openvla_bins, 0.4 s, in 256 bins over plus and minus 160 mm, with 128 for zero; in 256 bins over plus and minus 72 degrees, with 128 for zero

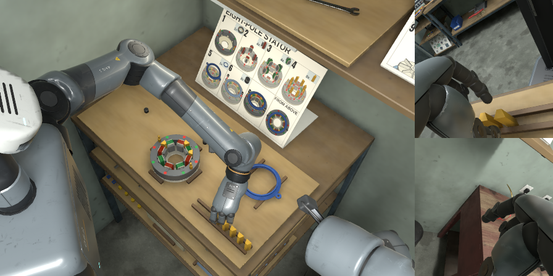R 258 209 714, 0 57 82, 95 -26 18, 71, tips 17 -13 122, 29 105 124, 6 44 75, -13 40 67. L 40 210 1210, 0 58 82, 38 -75 53, 18, tips 17 -22 123, 26 -70 125, 6 -43 75, -13 -40 66. Base. Camera 1200, -1 -57 -82

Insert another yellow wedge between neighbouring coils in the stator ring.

128 128 128 128 128 128 188 128 128 128 128 128 128 128 128 128 128 128 128 126 137 140 128 128 128 22 128 125 129 128 133 128 128 128 128 128 128 128 128 128 128
